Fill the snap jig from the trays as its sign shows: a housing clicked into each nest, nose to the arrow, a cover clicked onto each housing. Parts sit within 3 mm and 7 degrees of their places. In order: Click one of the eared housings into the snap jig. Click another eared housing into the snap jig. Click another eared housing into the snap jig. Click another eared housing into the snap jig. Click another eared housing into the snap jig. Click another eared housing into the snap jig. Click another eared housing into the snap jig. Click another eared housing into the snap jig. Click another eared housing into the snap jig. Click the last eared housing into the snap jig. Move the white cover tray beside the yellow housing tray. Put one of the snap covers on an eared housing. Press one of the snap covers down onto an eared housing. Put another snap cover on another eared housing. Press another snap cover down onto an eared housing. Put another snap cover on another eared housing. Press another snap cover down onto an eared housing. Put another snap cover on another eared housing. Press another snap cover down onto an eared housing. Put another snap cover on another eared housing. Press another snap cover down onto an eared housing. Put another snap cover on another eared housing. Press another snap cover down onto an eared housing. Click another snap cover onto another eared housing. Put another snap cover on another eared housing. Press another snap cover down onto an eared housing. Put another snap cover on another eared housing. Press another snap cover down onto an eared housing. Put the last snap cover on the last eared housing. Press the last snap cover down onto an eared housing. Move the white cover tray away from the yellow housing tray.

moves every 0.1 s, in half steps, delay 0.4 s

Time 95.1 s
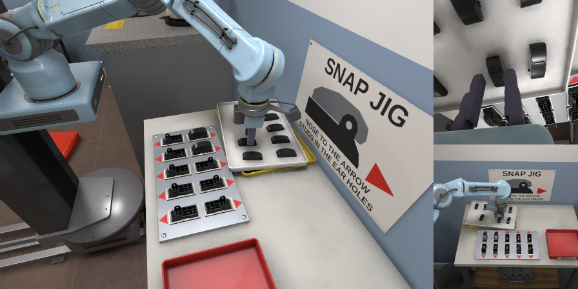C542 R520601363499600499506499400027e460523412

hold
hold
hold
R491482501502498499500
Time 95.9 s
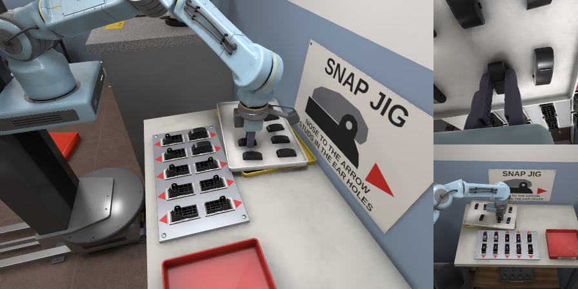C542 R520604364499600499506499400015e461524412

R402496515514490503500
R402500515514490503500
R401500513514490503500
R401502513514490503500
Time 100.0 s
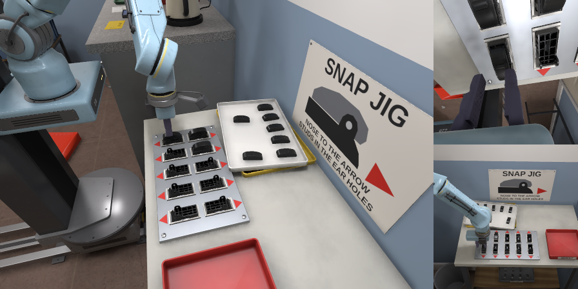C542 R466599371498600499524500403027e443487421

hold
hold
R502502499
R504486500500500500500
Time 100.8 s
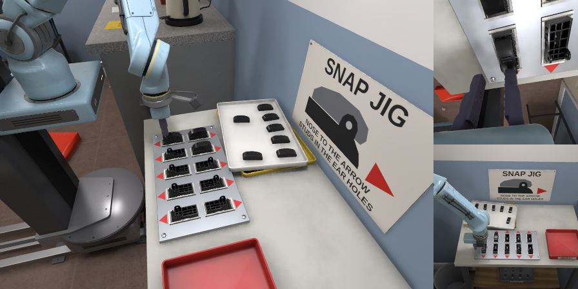C542 R465599372499600500524500403027e442486420

R590494525500512500500
R593496526500512500500
R593496526500512500500
R591496527500512500500
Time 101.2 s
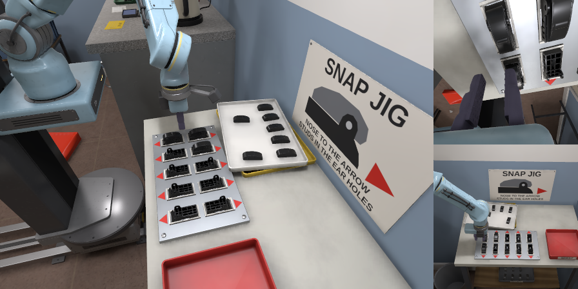C542 R478597376499600500518500402027e444489426

R591496527500512500500
R590496525499510498500
R576496522499508498500
R557498517500508500500
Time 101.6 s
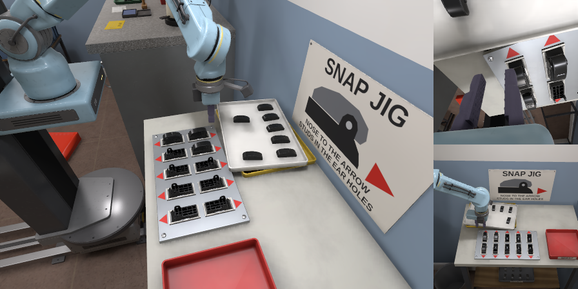C542 R498596381499600500509500400027e451499432

R533498508
hold
hold
hold
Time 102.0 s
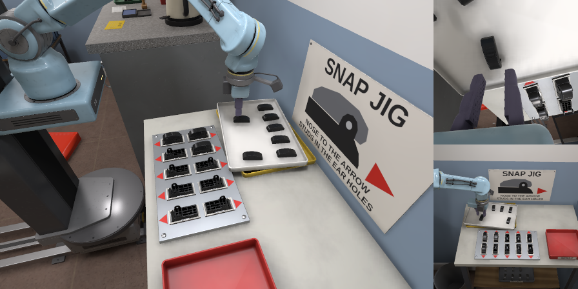C542 R515595387499600499501499400027e456509433

R500514500
R500528500
R500536500
R500532500
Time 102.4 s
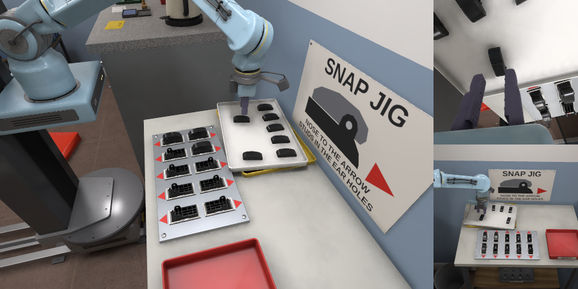C542 R518595388499600499500499400027e458512433

R498524501
R498518501502500499473
R500508504
hold
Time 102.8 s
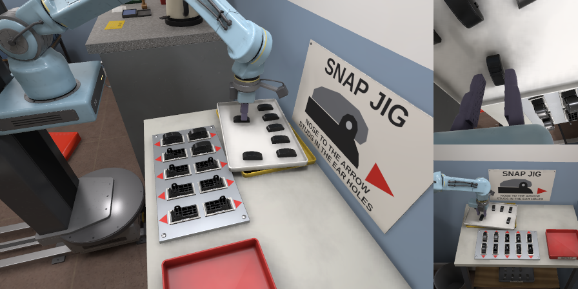C542 R518600388499600499500499400027e459515433

R500500504
hold
hold
hold
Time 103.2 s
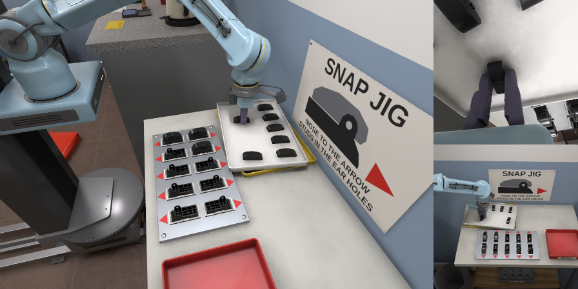C542 R518604388499600500500500400016e459517432

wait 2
R499480494497488499500
R495462487497474499500
R491462477497452499500
R489478469496430500500
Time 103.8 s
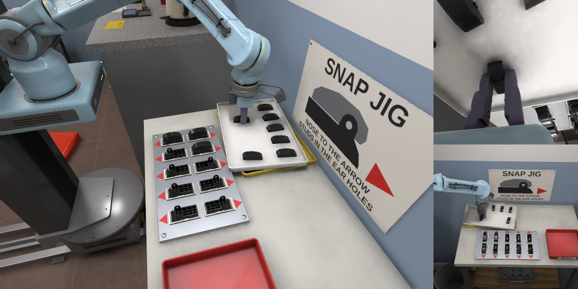C542 R518604388499600500500500400015e459517433

R485492467494420501500
R482496466494418501500
R484498465494418501500
R482500466493416504500
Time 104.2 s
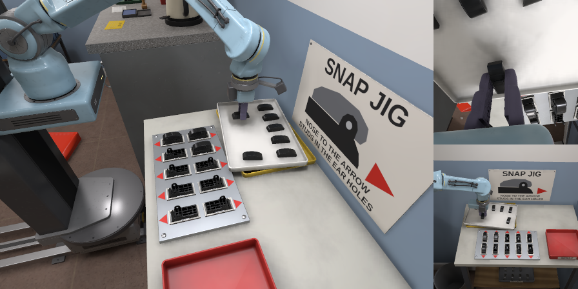C542 R517598386500600498520498402015e457512431

R483500471493418504500
R483500471493418504500
R480498467492416507500
R479500468491416508500
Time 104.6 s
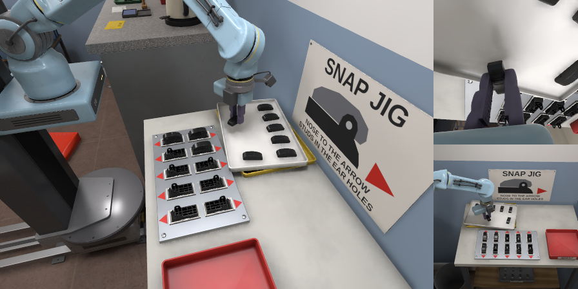C542 R513596378501600495573496432015e455505423

R478500471492418507500
R475500470492418507500
R474500469492418510500
R474502469490418511500
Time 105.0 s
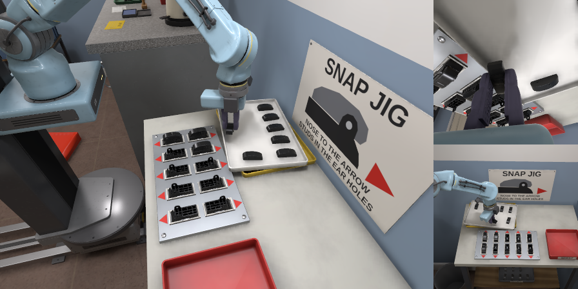C542 R509596371502600491599497488015e452501415

R476502468490418511500
R473500467491418512500
R471500466491418512500
R471500466491420512500
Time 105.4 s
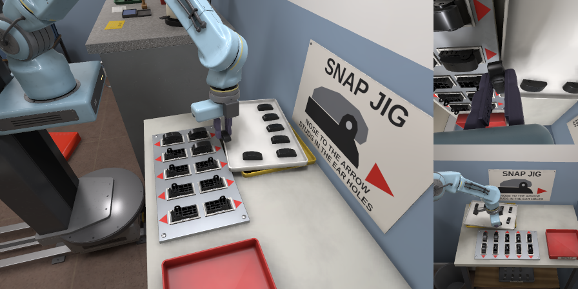C542 R504597365503599487588504548015e447496407

R471502464492420514500
R474506464490422515500
R477512469491434512500
R482514478493452509500
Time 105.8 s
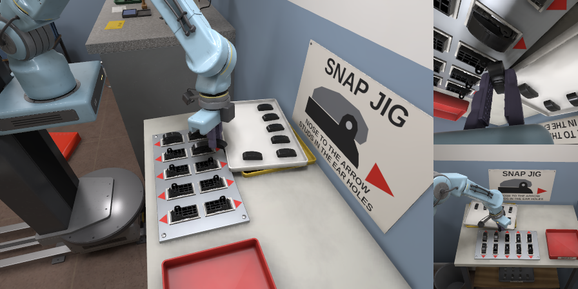C542 R498597358504598482543514589015e443493399

R490510487498476504500
hold
R500500500500498500500
hold
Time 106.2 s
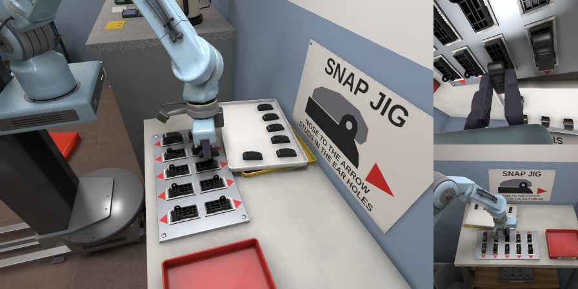C542 R493598351505598479487522597015e439492391

hold
R498508501500502500500
R498516501
R499514505
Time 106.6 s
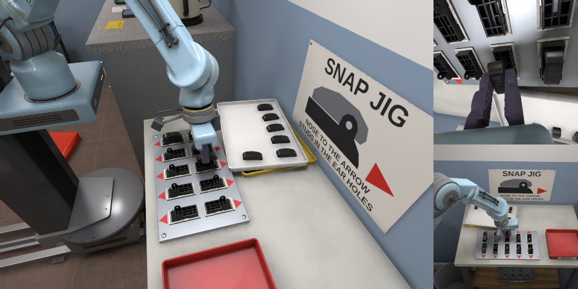C542 R491599349505597478476522594015e438492389

R500506507503500501500
R499504505514500503500
R499504503525500506500
R498508501531500505500
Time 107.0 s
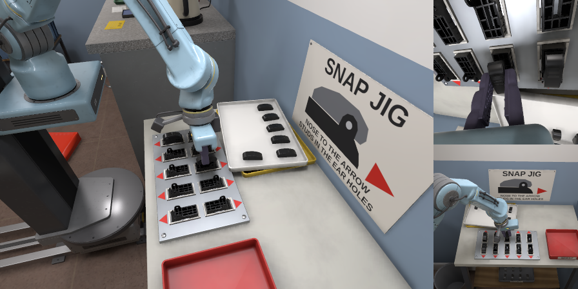C542 R491601349505597478476522595015e438493389

R500508500529500501500
R500506500517500501500
hold
R500500500500500500500
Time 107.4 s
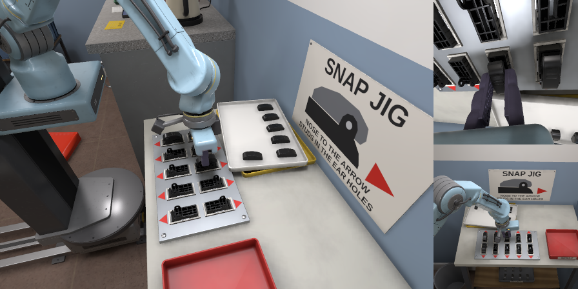C542 R491602349503599487476513596015e437494384

hold
R500500500500500500511
hold
hold
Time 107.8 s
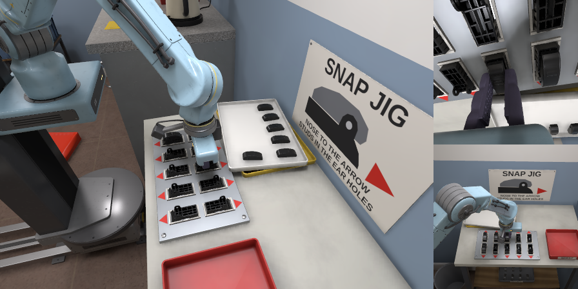C542 R491603350502600501476500597015e435497376

hold
R500498500
R499484503
R502472503
R521478492499500503500
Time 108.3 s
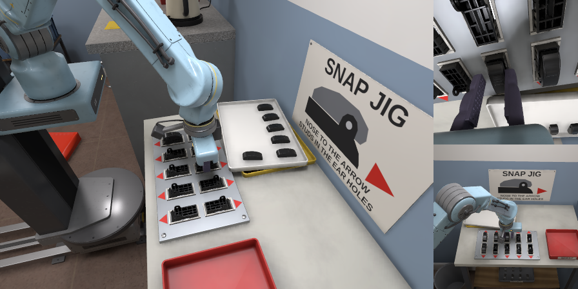C542 R491603350502600501476500597027e435497376

R539496479499500505500
R529512483
R507516496
R496520500
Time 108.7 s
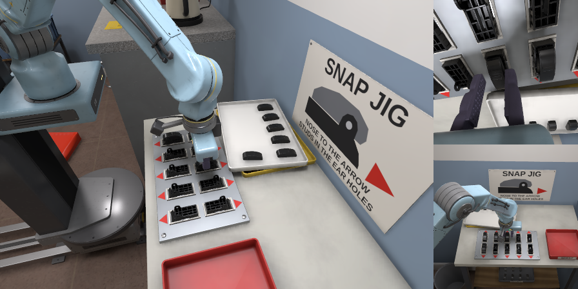C542 R491600350502600501476500597027e434496377

R496528500
R496530500
hold
R494528501
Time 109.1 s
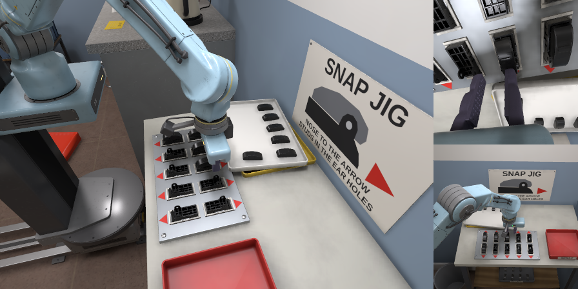C542 R496600347499600500476500597027e437500377

hold
R494524501
R497504499
R504486502500500500500
R531480516500504496500
R559484532500506493500
